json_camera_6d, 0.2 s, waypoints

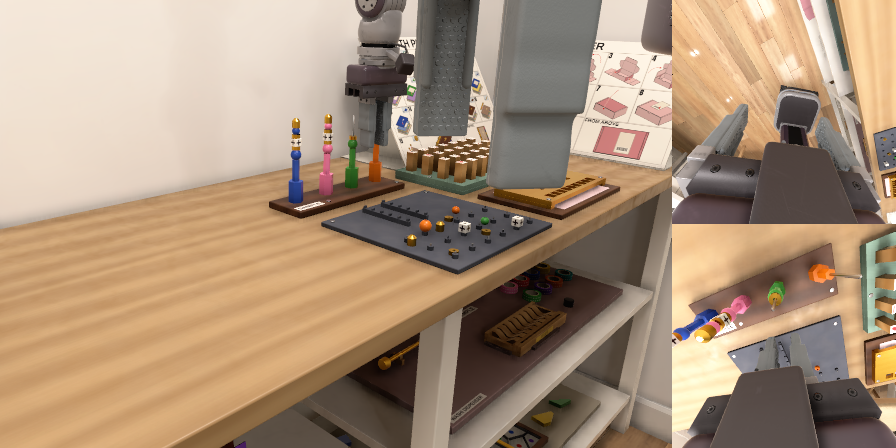R 65 -146 1019, -3 94 34, 81 -18 56, 20. L 65 -43 274, -2 94 33, -15 -33 93, 94. Base. Camera 303, 3 -94 -33
{"right": {"position": [0.065, -0.146, 1.019], "rotation": [-0.590, -0.285, 0.755, 0.807, -0.178, 0.563], "gripper": 0.020}, "left": {"position": [0.065, -0.043, 0.274], "rotation": [-0.988, 0.029, -0.149, -0.150, -0.331, 0.932], "gripper": 0.094}, "base": [0.000, 0.000, 0.000]}

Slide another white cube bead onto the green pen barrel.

{"right": {"position": [0.093, -0.118, 0.985], "rotation": [-0.562, -0.285, 0.777, 0.827, -0.171, 0.535], "gripper": 0.020}, "left": {"position": [0.065, -0.043, 0.274], "rotation": [-0.988, 0.028, -0.150, -0.150, -0.332, 0.931], "gripper": 0.094}, "base": [0.000, 0.000, 0.001]}
